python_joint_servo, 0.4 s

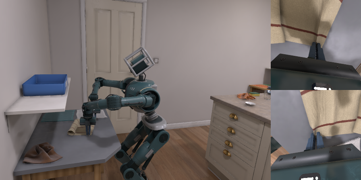R joints 94 37 -105 113 87 -76 -3, 399 -118 774, 1 1 -100, 98 -19 0, 8. L joints 99 27 -113 96 97 -71 -36, 466 104 774, 0 0 -100, -98 20 0, 4. Torso joints 265. Base. Camera 565 1397 1426, -32 -92 -24, -95 32 4
right.servo_j([1.635, 0.644, -1.839, 1.977, 1.523, -1.326, -0.047])
right.gripper.move(0.008)
left.servo_j([1.734, 0.477, -1.972, 1.676, 1.686, -1.232, -0.621])
left.gripper.move(0.004)
torso.move(0.265)
base.move(0.000, 0.000, 0.000)

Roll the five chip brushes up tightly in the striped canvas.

right.servo_j([1.631, 0.644, -1.841, 1.974, 1.523, -1.324, -0.049])
right.gripper.move(0.006)
left.servo_j([1.727, 0.462, -1.974, 1.652, 1.685, -1.237, -0.629])
left.gripper.move(0.001)
